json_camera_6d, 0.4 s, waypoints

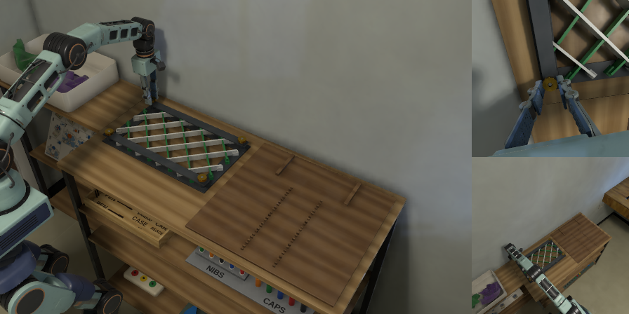R -316 -226 1862, 0 74 68, -46 60 -66, 28. Base. Camera 1147, 0 -74 -67
{"arm": {"position": [-0.316, -0.226, 1.862], "rotation": [0.888, 0.310, -0.338, -0.459, 0.600, -0.655], "gripper": 0.028}, "base": [0.000, 0.000, 0.000]}

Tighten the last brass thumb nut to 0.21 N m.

{"arm": {"position": [-0.315, -0.225, 1.862], "rotation": [0.224, 0.656, -0.721, -0.975, 0.150, -0.166], "gripper": 0.000}, "base": [0.000, 0.000, 0.000]}
